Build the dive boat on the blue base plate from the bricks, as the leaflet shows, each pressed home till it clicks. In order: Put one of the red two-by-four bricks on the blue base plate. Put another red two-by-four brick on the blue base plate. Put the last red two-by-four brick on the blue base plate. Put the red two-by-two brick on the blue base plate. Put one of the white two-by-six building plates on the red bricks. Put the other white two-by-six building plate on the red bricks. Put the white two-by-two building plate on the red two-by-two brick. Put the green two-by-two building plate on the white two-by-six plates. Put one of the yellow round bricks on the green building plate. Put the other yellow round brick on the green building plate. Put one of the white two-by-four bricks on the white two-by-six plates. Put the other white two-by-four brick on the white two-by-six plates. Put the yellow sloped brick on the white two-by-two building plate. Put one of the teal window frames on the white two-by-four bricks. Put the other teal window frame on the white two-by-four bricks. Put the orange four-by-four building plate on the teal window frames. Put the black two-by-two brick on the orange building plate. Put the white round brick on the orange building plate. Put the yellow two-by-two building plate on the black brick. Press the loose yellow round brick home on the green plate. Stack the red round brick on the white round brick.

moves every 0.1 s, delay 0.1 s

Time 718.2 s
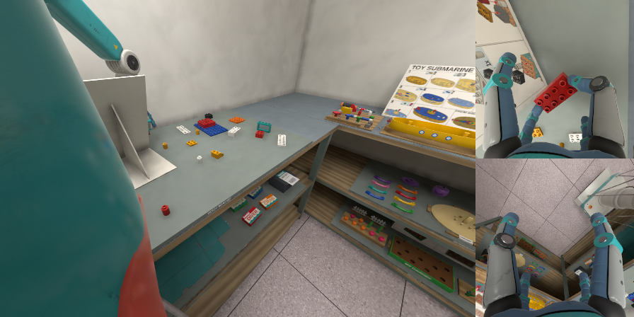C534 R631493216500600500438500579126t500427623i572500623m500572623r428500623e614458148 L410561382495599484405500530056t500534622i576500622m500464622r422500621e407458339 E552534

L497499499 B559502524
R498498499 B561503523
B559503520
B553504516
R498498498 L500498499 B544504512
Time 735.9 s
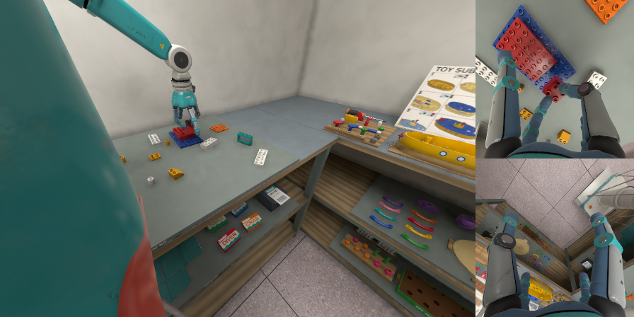C534 R631493216499600500438500578126t500427623i572500623m500572623r428500623e613458148 L452560389496600506579500561018t500516622i580500620m500484622r424500622e414463344 E552534

L495509501500501500500
L500506500
hold
L499499499
hold
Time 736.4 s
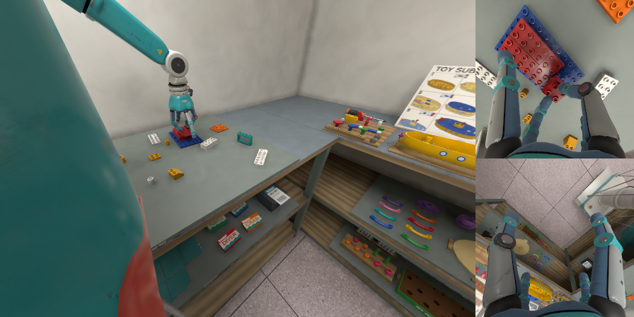C534 R631493216499600500438500579126t500427623i572500623m500572623r428500623e613458148 L451563390496600506580500561018t500516622i580500620m500484622r424500622e414465344 E552534

L500499499
L501501500
L503503500500501500500
L502508499500502500500
L500512499500503499500
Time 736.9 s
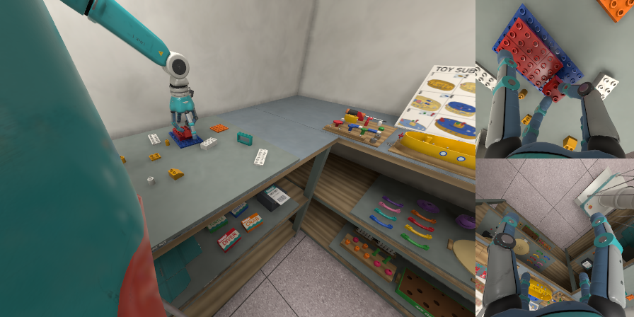C534 R631493216499600500438500579126t500427623i572500623m500572623r428500623e613458148 L452565390496600506580500560018t500516623i580500620m500484622r424500622e415466345 E552534

L499511500
L499507500
L500503499
L500500500501500500500
hold
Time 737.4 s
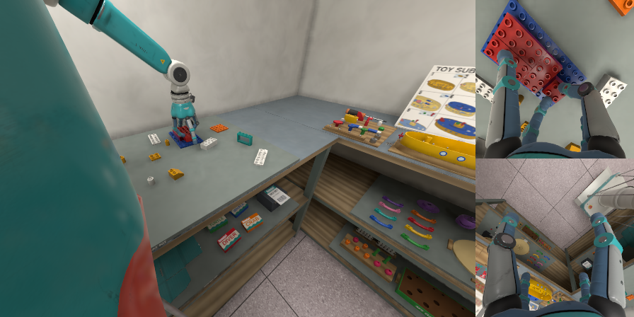C534 R631493216499600500438500579126t500427623i572500623m500572623r428500623e613458148 L451569390497600506581499558018t500516622i580500620m500484622r424500622e415468345 E552534

hold
L499499500
L499500501
hold
L499501500
L499501500
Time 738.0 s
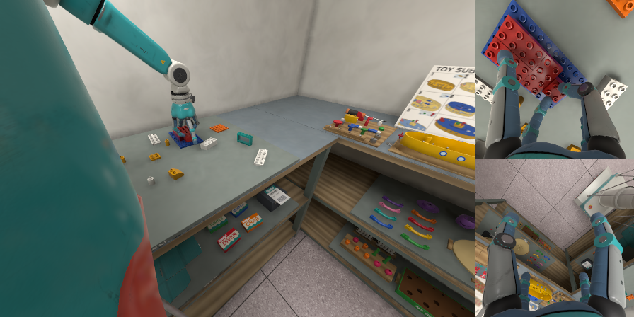C534 R631493216499600500438500579126t500427623i572500623m500572623r428500623e613458148 L451569390497600506581499558018t500516622i580500620m500485622r424500622e416469345 E552534

L499501499t500496498m500506497
Lt500497498i505500497m500506497r499500500
hold
Lt500497499r501500500
Li502500499
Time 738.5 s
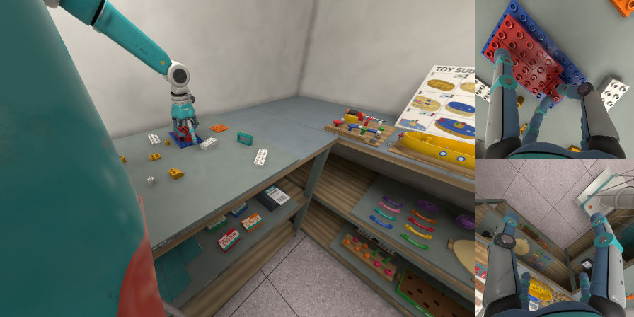C534 R631493216499600500438500579126t500427623i572500623m500572623r428500623e613458148 L451569390497600506581499558015t500514621i584500618m500486621r423500621e416469346 E552534

L500501500t500496498m500509496r501500500
L500503500t500493496i501500499m500513493r498500500
L500506500t500492496m500514493
L500508500t500491496m500516492r499500500
L500509500i497500501r501500500
L500508500t500492496i496500502m500517491
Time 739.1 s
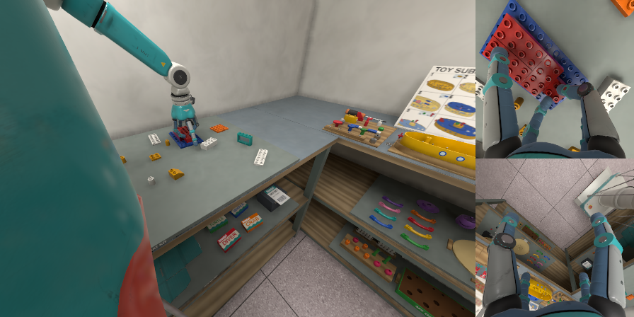C534 R631493216499600500438500579126t500427623i572500623m500572623r428500623e613458148 L451570391497600507581498558014t500513620i585500617m500485622r423500622e416470346 E552534

Li495500503r501500500
Li494500503
hold
hold
L499505500499500500500i497500501
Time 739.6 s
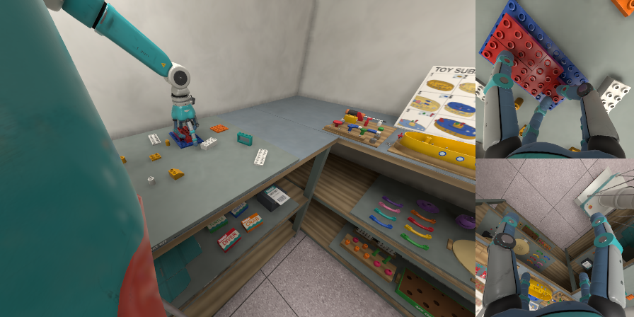C534 R631493216499600500438500579126t500427623i572500623m500572623r428500623e613458148 L451570391497600507581498558014t500512620i578500621m500485622r425500622e416470346 E552534

L499503500
L499500500
L499498500m500516491
Lt500495498i506500497m500512494r495500498
L500497500t500502501i514500492m500503499r488500494
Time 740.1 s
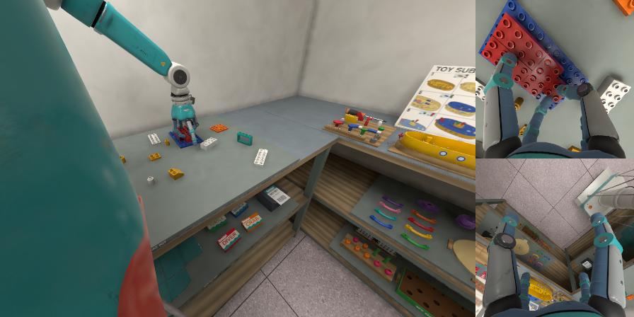C534 R631493216499600500438500579126t500427623i572500623m500572623r428500623e613458148 L451570390497600506581499558014t500513621i575500622m500485622r425500622e416469346 E552534

L500493499t500506502i517500490m500496501r484500491
L500487499t500510502i515500490m500490502
L499478500i510500492r491500493
L498473500m500493501r494500495
L489477501r495500496
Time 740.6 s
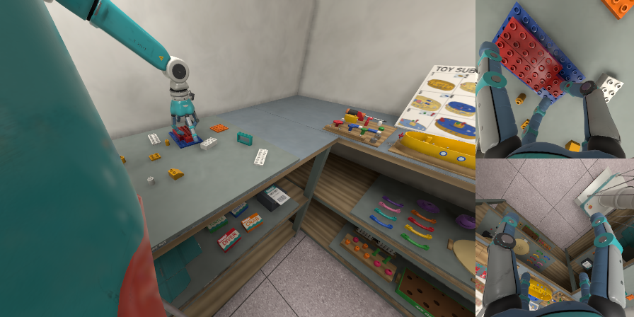C534 R631493216499600500438500579126t500427623i572500623m500572623r428500623e613458148 L451565390497600506581499558027t500521623i593500611m500481622r409500613e414466345 E552534

L479486502499500500500
L465497504498501499500i501500500
L454505506498501499500
L447509507497501499500
L446509508497501499500
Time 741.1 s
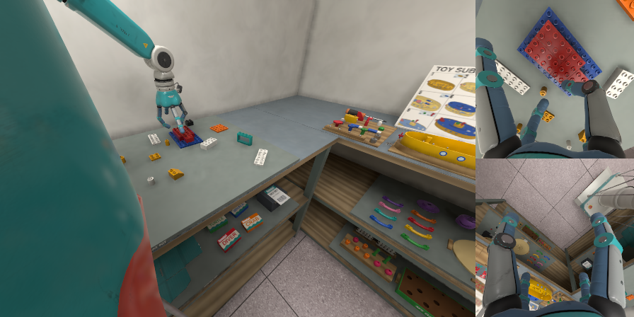C534 R631493216499600500438500578126t500427623i572500623m500572623r428500623e613458148 L437560392498600504582499558032t500523623i597500608m500477623r404500609e409461341 E552534

L452508507498501499500
L461507505499501499500
L472505503
L483502502
L492500501
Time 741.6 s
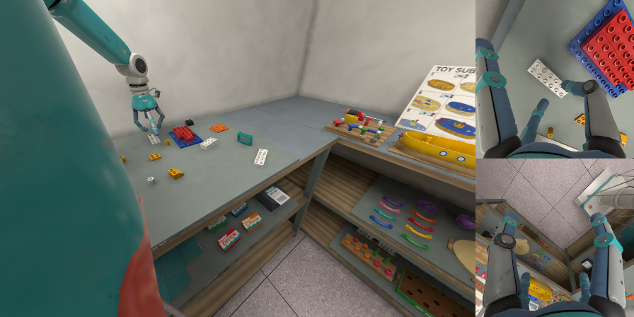C534 R631493216499600500438500579126t500427623i572500623m500572623r428500623e613458148 L414565395500600500582500557032t500523623i596500608m500477623r404500609e407464340 E552534

L497499500499500500500
hold
hold
hold
hold
L501499499
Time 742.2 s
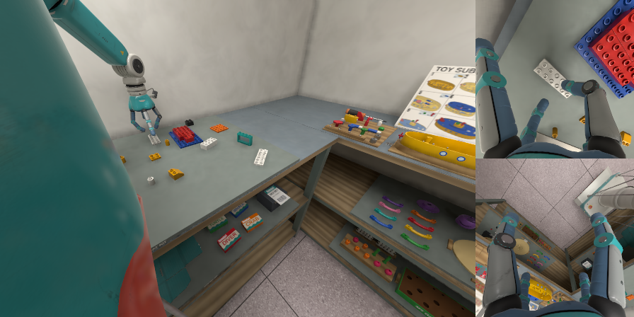C534 R631493216499600500438500579126t500427623i572500623m500572623r428500623e613458148 L413565396500600500582500557032t500523623i596500608m500477623r404500609e407465340 E552534

hold
hold
hold
L500504499
L501509499
L501516499e507510505
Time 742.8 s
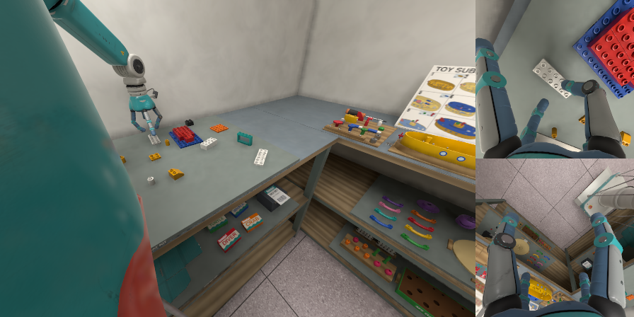C534 R631493216499600500438500579126t500427623i572500623m500572623r428500623e613458148 L413566395500600500582500557032t500523623i596500608m500477623r404500609e407465340 E552534

L500520500501499500500e507513505
L501518500
L499512499
L499505500
L499501500
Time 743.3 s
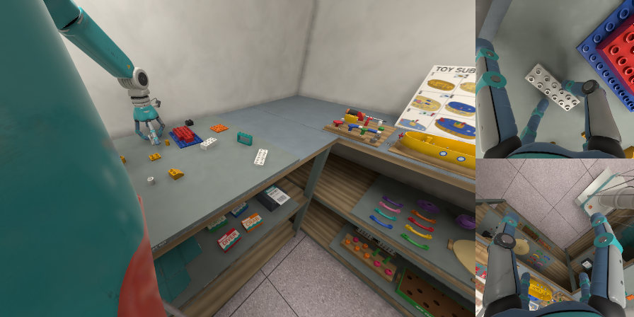C534 R631493216499600500438500579126t500427623i572500623m500572623r428500623e613458148 L413575395500600500582500557032t500523623i596500608m500477623r404500609e410472342 E552534

hold
hold
Lt500496500m500504500
Lt500494500m500506500
Lt500496499i499500501m500506498r501500500
Lt500498500i499500500m500503500r499500499
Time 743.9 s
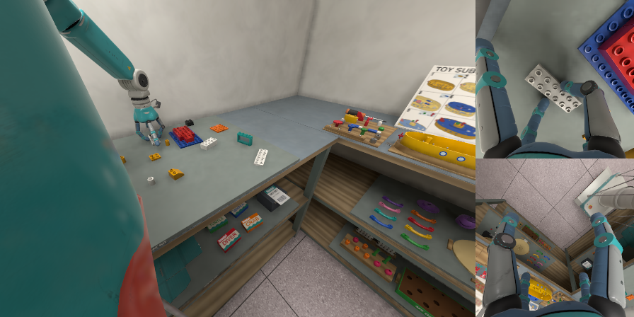C534 R631493216499600500438500579126t500427623i572500623m500572623r428500623e613458148 L413575395500600500582500557026t500520623i596500608m500480623r404500609e410472342 E552534

Lr499500499
Lt500496499i499500501m500506498r499500499
Lt500493497i497500502m500509496r503500502
Li496500503m500509496r505500504
Li494500505r506500504
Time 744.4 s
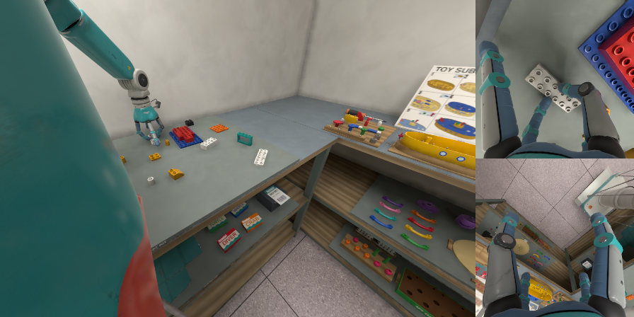C534 R631493216499600500438500579126t500427623i572500623m500572623r428500623e613458148 L413575395500600500582500557019t500516622i593500611m500484622r407500612e409472342 E552534

Li495500504r504500503
L500498500i494500504
L500493500
L501485500
L506476502i496500502r501500500
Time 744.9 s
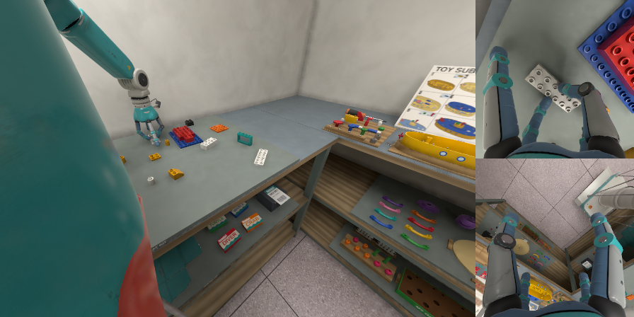C534 R631493216499600500438500579126t500427623i572500623m500572623r428500623e613458148 L414574395500600500582500557019t500516622i584500618m500484622r415500618e409469342 E552534

L514470504i495500503
L528474508
L541482512499499500500i496500502
L551491515
L553496517
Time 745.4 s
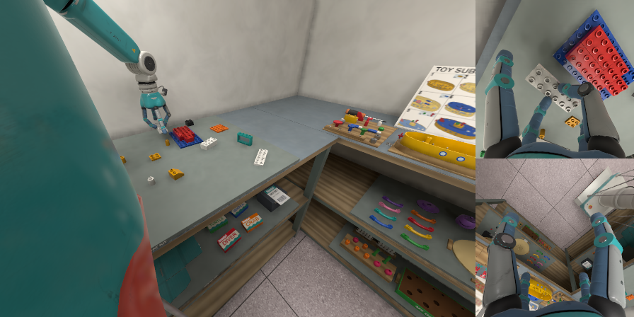C534 R631493216499600500438500579126t500427623i572500623m500572623r428500623e613458148 L425563399500600500582500558019t500516622i579500620m500484622r420500620e411465343 E552534

L546500514i498500501
L535503510
L519507505500499500500
L506510502
L499507500
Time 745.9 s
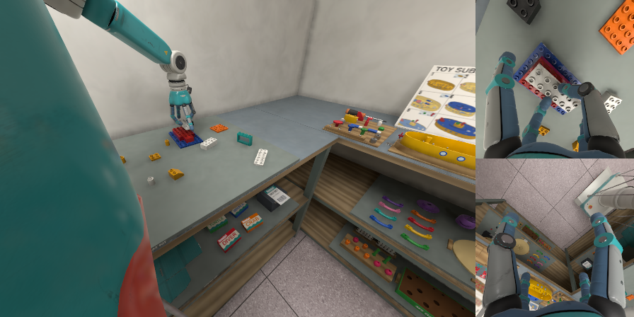C534 R631493216499600500438500579126t500427623i572500623m500572623r428500623e613458148 L446564405500600500581501558019t500516622i576500622m500484622r420500621e422473348 E552534

hold
hold
hold
L498502500501501500500
L497504501
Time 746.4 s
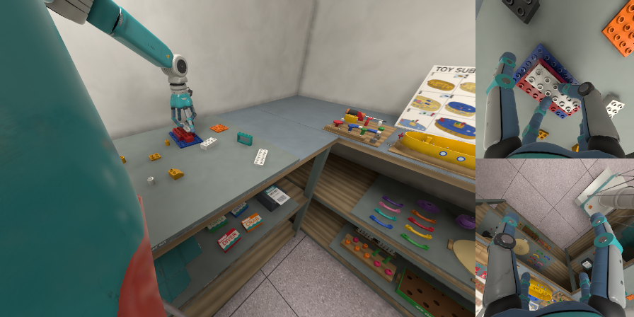C534 R631493216499600500438500579126t500427623i572500623m500572623r428500623e613458148 L446566406500600500581500558019t500516622i576500622m500484622r420500621e422474348 E552534

L498503501
L499501500
L499501500
L499501500
L500501500
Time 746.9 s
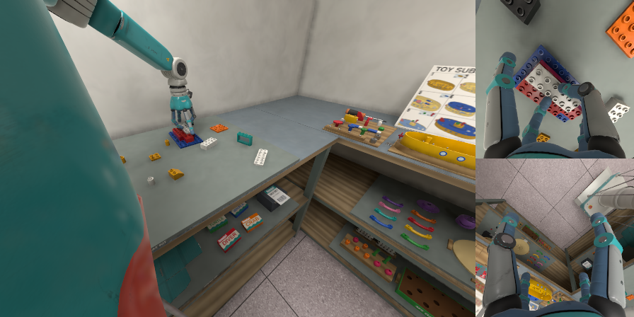C534 R631493216499600500438500579126t500427623i572500623m500572623r428500623e613458148 L446568406500600500582500558019t500516622i576500622m500484622r420500621e423476348 E552534

L500501499
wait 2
L500505499t500490495i502500499m500515492r494500496
L500508499t500484491m500524485
L499511499t500482490i501500499m500526484
L500514499i499500500r496500498
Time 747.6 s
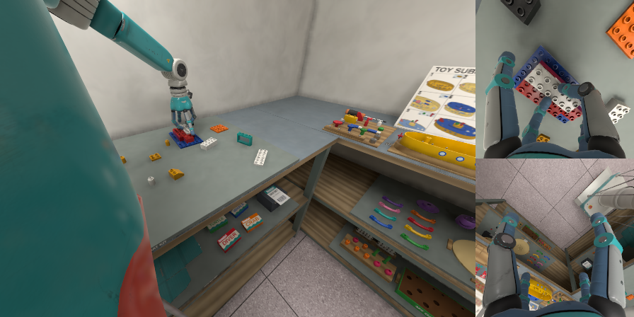C534 R631494216499600500438500579126t500427623i572500623m500572623r428500623e613458148 L445568407500600501582499558019t500516622i577500621m500484622r418500620e423476349 E552534

L500517499m500526484
L499519499
L499520499499501500500
hold
Li499500500r501500501
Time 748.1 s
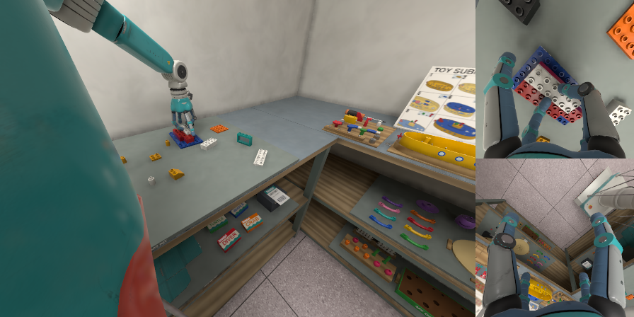C534 R631494216499600500438499579126t500427623i572500623m500572623r428500623e613458149 L445569407500600502582499558019t500515622i576500621m500483621r415500618e423478350 E552534

hold
hold
L499512499r500500499
L499507499
L499503499
L499499499t500483490r496500498
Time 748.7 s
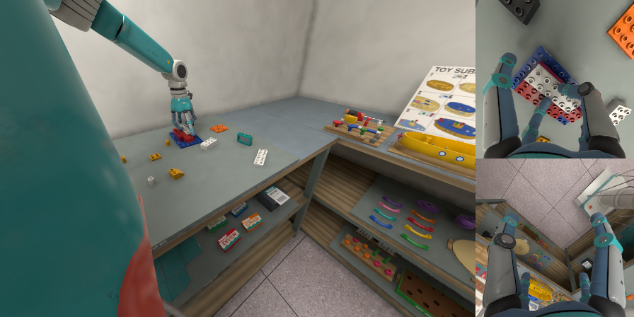C534 R631493216499600500438500579126t500427623i572500623m500572623r428500623e613458148 L446569407500600501582499558019t500515622i575500622m500483622r418500619e423477349 E552534

L500498499t500488493i506500498m500520489r496500498
L500497500t500497498i515500492m500507497r491500494
L500493500t500504501i515500491m500497501r489500492
L501487499t500507501i515500489m500493501
L505482496500502500500t500508501m500492501
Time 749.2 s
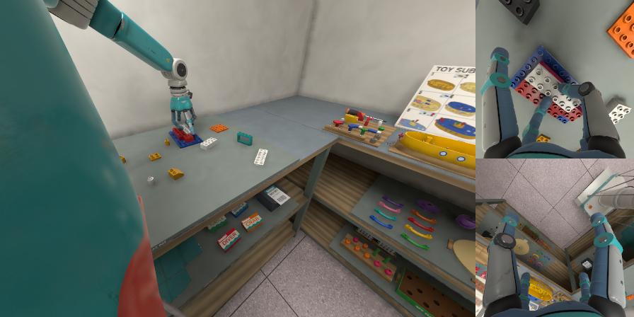C534 R631493216499600500438500579126t500427623i572500623m500572623r428500623e613458148 L446568406500600501582500557019t500516622i586500616m500484622r412500615e423476348 E552534

L511481493500504500500t500504501m500495501r495500495
L524487486500508500500r497500497
L537494478500511500500r497500497
L546498473500514500500
Re500499500 L549499471500517500500e512497504
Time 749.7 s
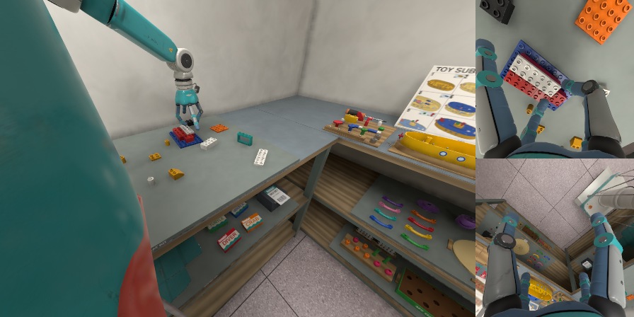C534 R631493216499600500438500579126t500427623i572500623m500572623r428500623e613458148 L458561399500600501589500546032t500523623i596500609m500477623r408500612e422469348 E552534

L550500470499519500500e517501506
L550500470499520500500e517503506
L550501470500520500500e520506506
L550500470500521500500
L550500470499521500500
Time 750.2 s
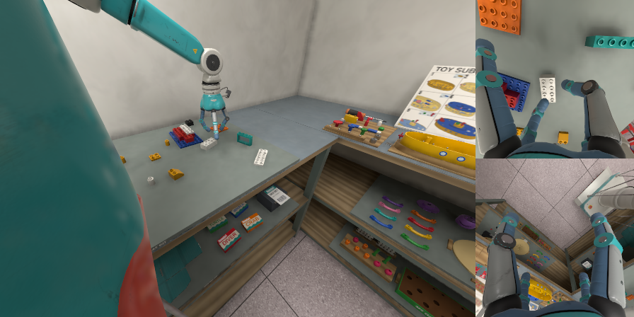C534 R631493216499600500438500578126t500427623i572500623m500572623r428500623e613458148 L485562383500600501599500511032t500523624i596500609m500477623r408500612e432471351 E552534

L550500470499520500500
L550500470500518500500
L549500471500517500500
L543500474500514500500
L535499479500510499500
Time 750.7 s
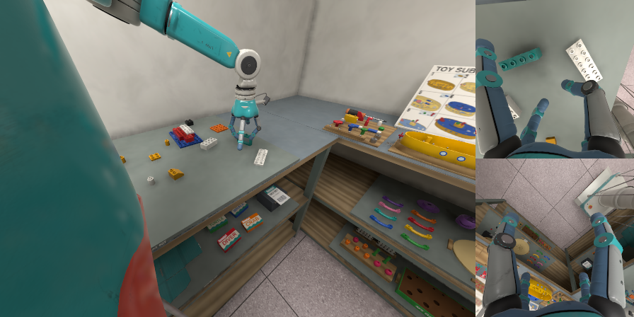C534 R631493216499600500438500579126t500427623i572500623m500572623r428500623e613458148 L509562369500600500598500479032t500523624i596500609m500477623r408500612e446476353 E552534

L524499485500506499500
L514499491500503500500
L506499495
hold
hold
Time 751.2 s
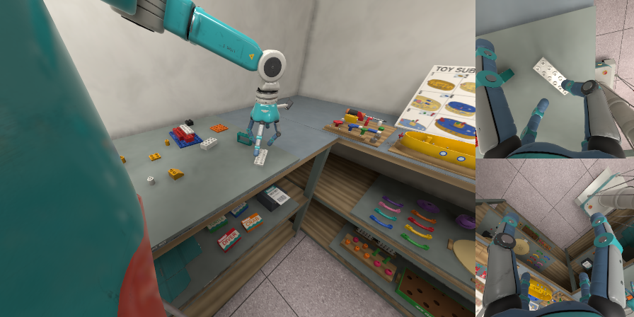C534 R631493216499600500438500579126t500427623i572500623m500572623r428500623e613458148 L521562362500600500595500469032t500523624i596500609m500477623r408500612e455478353 E552534

hold
hold
hold
L498499500
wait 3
L500501500
L500505500
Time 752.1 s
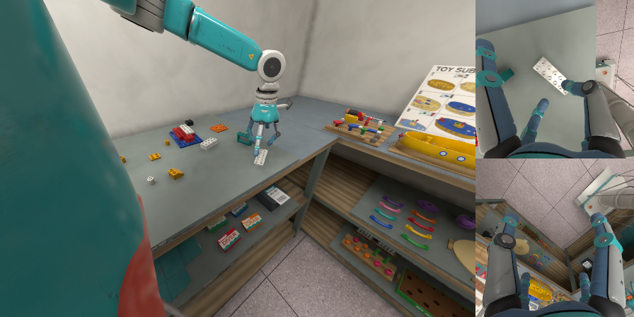C534 R631493216499600500438500579126t500427623i572500623m500572623r428500623e613458148 L521562362500600500595500469032t500523624i596500609m500477623r408500612e455478353 E552534

L500513500
L500518500
L499520499
L499519499e506509498
L499515499
